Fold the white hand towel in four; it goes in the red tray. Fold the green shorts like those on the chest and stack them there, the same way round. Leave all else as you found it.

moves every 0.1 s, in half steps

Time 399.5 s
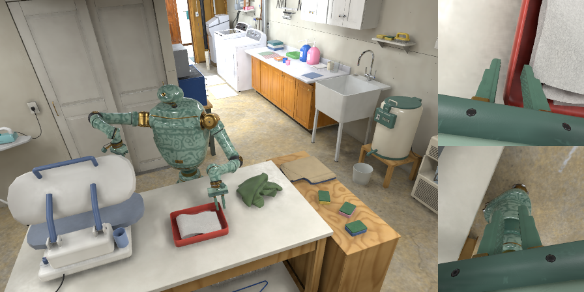C531 R326734615500600500416500554020e279678670 L477781548513587452403500475028e504758633

hold
hold
L500498500500500500495
hold
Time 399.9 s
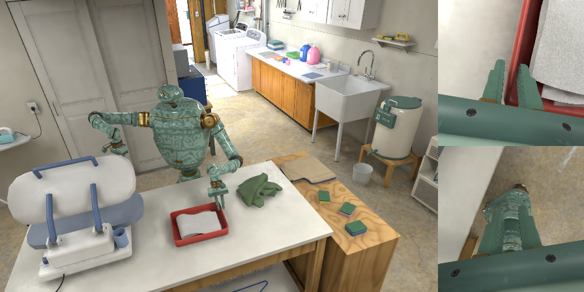C531 R326734615500600500416500554020e279678670 L478781548513587452403500475018e504758633

L500500502500500500495
L500500502
L500498500500500500496
L500498500
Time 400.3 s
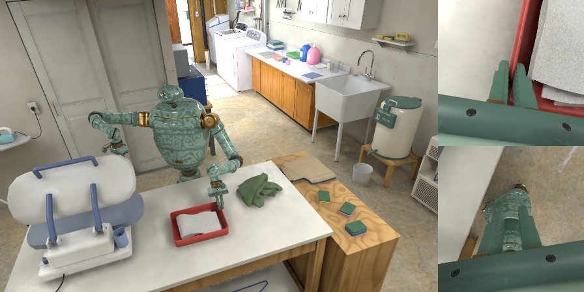C531 R326734615500600500416500554020e279678670 L478781548513587452403500475009e504758633

L500500500500500500497
hold
L500500502500500500497
hold
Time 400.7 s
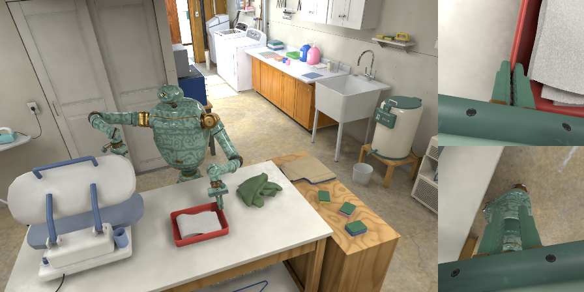C531 R326734615500600500416500554020e279678670 L478781548513587452403500475004e504758633

hold
L500500500500500500504
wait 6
L497500492
L493498481
L486498470500498502500
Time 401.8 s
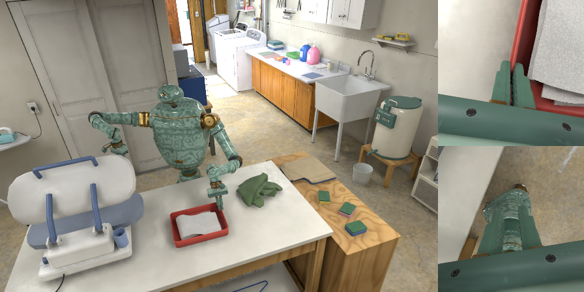C531 R327734615500600500416500554020e279678670 L477781546513587452403501475004e502757631

L483498461
L484498457
L484498457
L484498457500498502500
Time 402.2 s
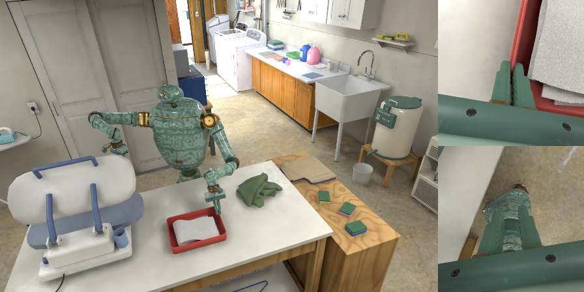C531 R326734615500600500416500554020e279678669 L474781538514587452403501474004e497755624

L482498459
L484498459
L484496457
L484496457500498502500
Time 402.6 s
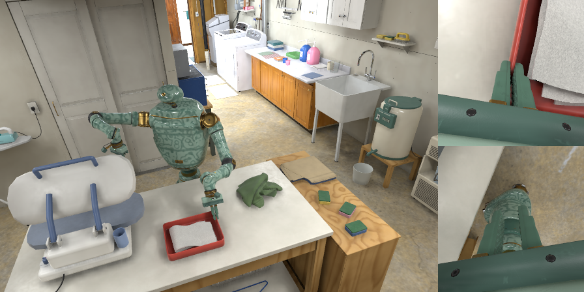C531 R326734615500600500416500554020e279678669 L470781528514587453404501473004e491752617

L482496457
L482498457
L484496457498500500500
L484496457498498500500
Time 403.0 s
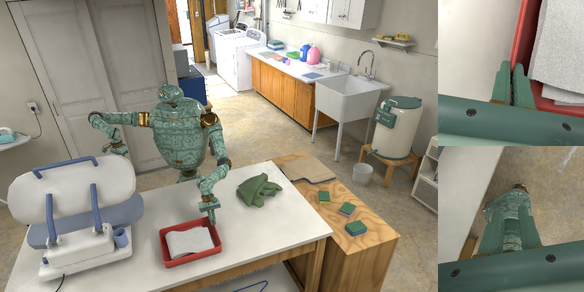C531 R326734615500600500416500554020e279678670 L466781518515587453404501472004e484747610

L484496459
L484496457
L482496457498500502500
L484496457498498502500
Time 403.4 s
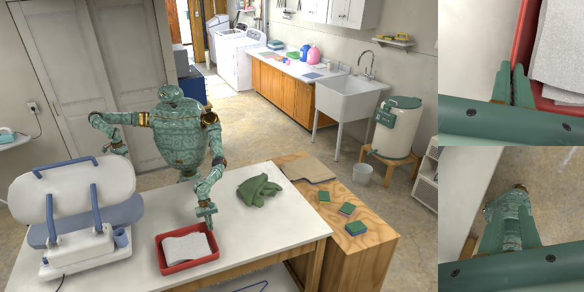C531 R326734615500600500416500554020e279678669 L463782509515587453404501471004e476739603

L484496457
L485496465
L489494476
L496494487
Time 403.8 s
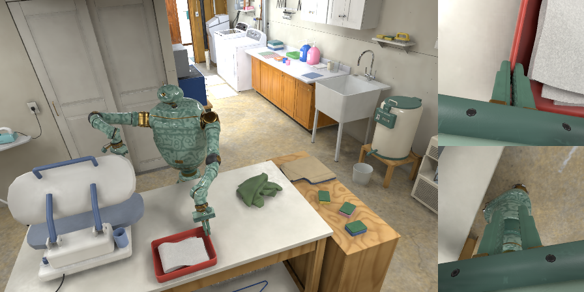C531 R326734615500600500416500554020e279678669 L460782502516587453404501471004e469730598

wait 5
L500496500
hold
hold
hold
